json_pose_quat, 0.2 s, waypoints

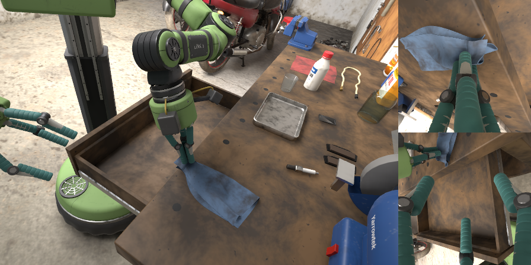R 563 44 1006, 14 82 -56, 83 -41 -38, 76. L 550 273 936, 28 27 -92, -68 -62 -39, 4. Camera 859 169 1315, -69 27 -68, 24 96 13
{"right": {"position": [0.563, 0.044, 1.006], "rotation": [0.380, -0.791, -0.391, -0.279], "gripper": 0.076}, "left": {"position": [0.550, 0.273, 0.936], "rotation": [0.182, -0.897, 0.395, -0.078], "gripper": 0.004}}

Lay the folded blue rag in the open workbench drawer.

{"left": {"position": [0.548, 0.278, 0.972], "rotation": [0.177, -0.900, 0.391, -0.076], "gripper": 0.002}}
